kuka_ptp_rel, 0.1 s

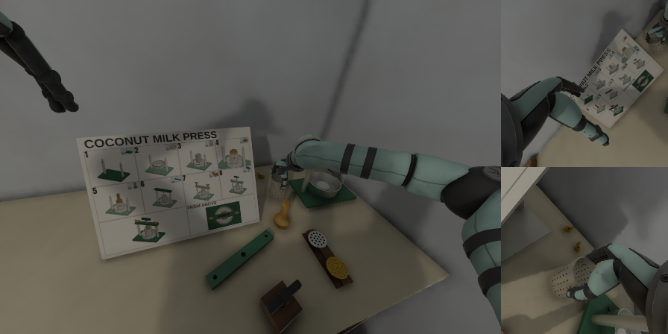R joints 101 69 -85 90 89 -61 64, 673 -237 70, 0 0 -100, 99 10 0, 52, tips 13 8 105, 18 73 106, 3 73 105. L joints 157 77 -84 111 147 -116 107, 426 147 391, 0 0 -100, -100 0 0, 81, tips 13 10 103, 18 -89 104, 3 -90 105. Torso joints 131. Base. Camera 238 -20 452, 80 -20 -57, -20 -98 6

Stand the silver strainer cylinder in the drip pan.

R: PTP_REL {A1 0.28, A2 0.14, A3 0.10, A4 0.11, A5 0.36, A6 -0.34, A7 -0.03}
R: GRIP(37.7)
L: PTP_REL {A1 0.06, A2 0.01, A3 0.00, A4 0.04, A5 0.05, A6 -0.03, A7 0.05}
